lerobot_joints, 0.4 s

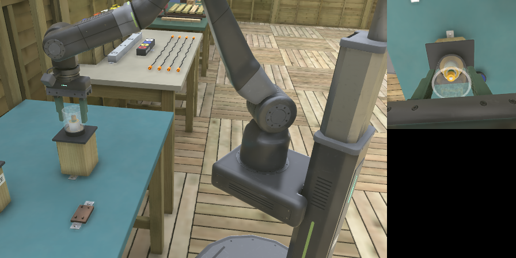R joints -48 41 69 1 70 105, 484 384 176, -1 1 -100, 84 54 0, 55. Torso joints 416. Base. Camera -323 853 628, 54 -69 -48, -77 -63 4
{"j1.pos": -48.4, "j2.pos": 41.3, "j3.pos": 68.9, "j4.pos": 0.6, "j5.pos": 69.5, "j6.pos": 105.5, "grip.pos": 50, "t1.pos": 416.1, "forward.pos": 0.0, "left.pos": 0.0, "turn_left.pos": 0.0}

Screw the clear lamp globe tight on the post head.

{"j1.pos": -48.5, "j2.pos": 41.4, "j3.pos": 68.9, "j4.pos": 0.1, "j5.pos": 69.7, "j6.pos": 110.2, "grip.pos": 44, "t1.pos": 416.2, "forward.pos": 0.1, "left.pos": 0.0, "turn_left.pos": 0.0}
